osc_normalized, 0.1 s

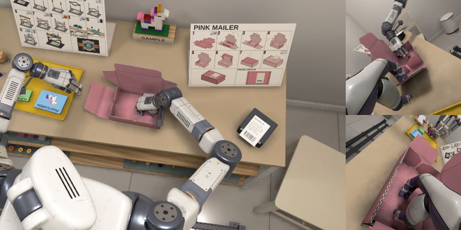R 514 -33 16, 0 -1 -100, 0 100 -1, 30, tips 17 21 123, 23 65 124, 6 67 124, -10 43 56, -22 42 51. L 508 279 105, 1 -31 -95, -3 95 -31, 35, tips 15 -23 124, 23 -73 125, 6 -73 125, -10 -40 65, -21 -39 59. Base. Camera 48 -254 1330, 34 8 -94, 23 -97 0

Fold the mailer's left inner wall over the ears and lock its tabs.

[0.000, 0.000, 0.000, 0.000, 0.000, 0.000, 0.67, 0.000, 0.000, 0.000, 0.000, 0.000, 0.000, 0.000, 0.000, 0.000, 0.000, 0.000, 0.000, 0.000, 0.000, 0.000, -0.001, 0.000, -0.010, -0.011, 0.000, 0.006, 0.12, 0.000, 0.000, 0.000, 0.000, 0.000, 0.000, 0.000, 0.000, 0.000, 0.000, 0.000, 0.000, 0.000, 0.000, 0.000, 0.000, 0.000, 0.000]
